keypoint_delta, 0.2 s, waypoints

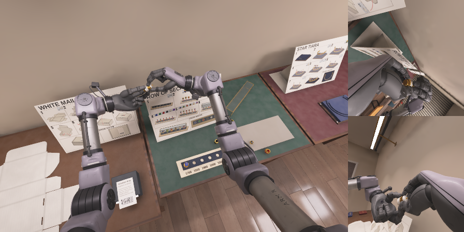R -92 499 425, -89 40 -22, -46 -77 44, 11, tips 15 34 124, 22 61 125, 5 60 125, -12 43 56, -28 40 51. L -120 510 419, 89 -38 26, -27 -88 -38, 16, tips 15 -31 124, 22 -63 125, 5 -63 125, -12 -42 56, -27 -39 52. Base. Head -17 60. Camera 877, 0 87 50, 100 0 0

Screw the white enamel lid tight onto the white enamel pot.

R499500499495488503505512502t502516494i499491497m500492496r500500501l500500500 L501501499504513505492482500t500491497i499507498m500504499r500500499l500499499 B500500500
